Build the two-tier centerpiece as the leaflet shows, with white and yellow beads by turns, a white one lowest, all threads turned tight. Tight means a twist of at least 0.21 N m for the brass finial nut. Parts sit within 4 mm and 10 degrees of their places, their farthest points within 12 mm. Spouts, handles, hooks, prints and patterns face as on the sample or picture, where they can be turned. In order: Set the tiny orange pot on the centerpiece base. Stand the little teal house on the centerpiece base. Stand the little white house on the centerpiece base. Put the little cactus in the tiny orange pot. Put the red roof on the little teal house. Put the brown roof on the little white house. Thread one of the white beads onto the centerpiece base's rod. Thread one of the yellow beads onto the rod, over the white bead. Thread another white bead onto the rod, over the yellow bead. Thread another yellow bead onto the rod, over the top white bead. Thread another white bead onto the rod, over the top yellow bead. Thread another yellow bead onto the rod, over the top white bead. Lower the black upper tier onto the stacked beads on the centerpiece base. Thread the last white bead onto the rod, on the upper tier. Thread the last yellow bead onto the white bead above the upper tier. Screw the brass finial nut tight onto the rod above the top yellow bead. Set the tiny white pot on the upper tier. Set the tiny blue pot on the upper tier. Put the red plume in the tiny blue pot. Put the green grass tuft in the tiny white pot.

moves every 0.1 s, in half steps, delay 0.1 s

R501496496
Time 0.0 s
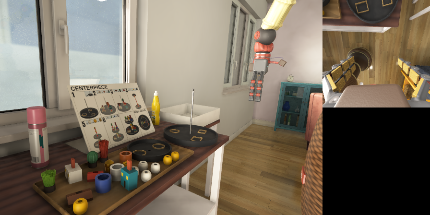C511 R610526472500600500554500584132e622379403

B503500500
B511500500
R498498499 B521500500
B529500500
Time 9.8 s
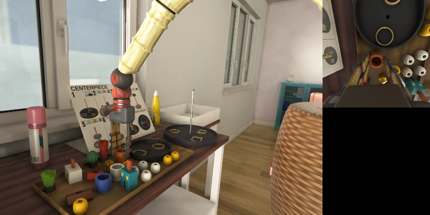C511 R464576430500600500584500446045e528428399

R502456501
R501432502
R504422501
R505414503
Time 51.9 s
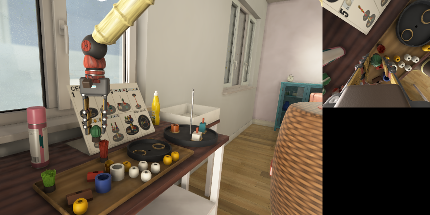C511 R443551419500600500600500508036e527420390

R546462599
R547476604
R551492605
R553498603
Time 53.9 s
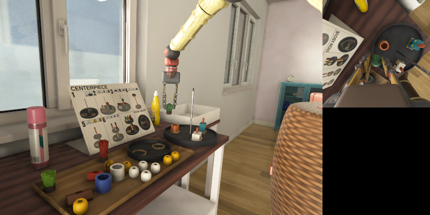C511 R513544513500600499600500508036e564422439

R533564523
R511550507
R499526496
hold
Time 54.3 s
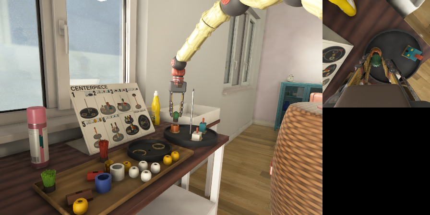C511 R523558522500600499600500508036e567431445

hold
hold
hold
hold
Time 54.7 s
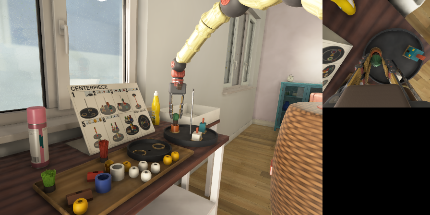C511 R523559522500600500600500508036e567432445

R499496496
R497496495
hold
hold
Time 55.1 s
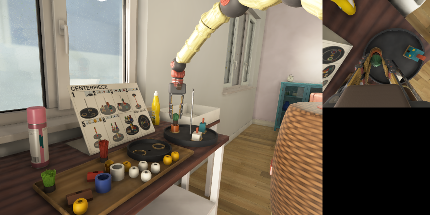C511 R523559522500600500600500508036e567432445

hold
R503504497
R503514497
R501520496
R501520496
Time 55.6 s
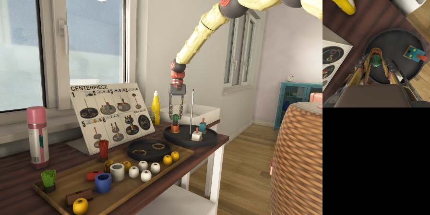C511 R523561522500600500600500508036e566433445

R501518496
R501514496
R501508496
hold
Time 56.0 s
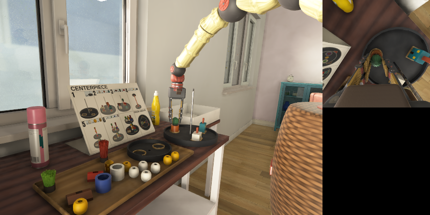C511 R523565522500600500600500508036e566436446

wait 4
R503496497
hold
hold
hold
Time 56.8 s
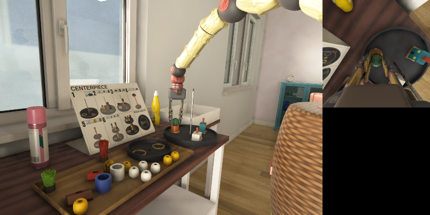C511 R523566522500600500600500508036e566436446

R501496496500500500510
hold
hold
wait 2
R501496498
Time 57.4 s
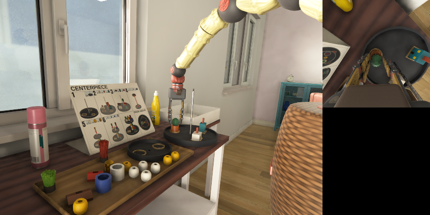C511 R523566521500600500600500508047e566436446

hold
hold
R501476496
R501454496
R498430493501502502500
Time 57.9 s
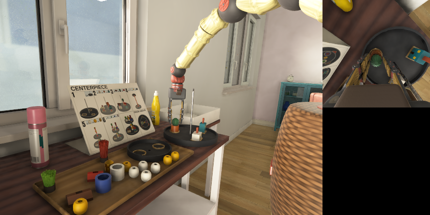C511 R523566521501600500600500508047e566436446

R494420484500504500500
R481422462500510500500
R465438437500518500500
R454460415500526500500
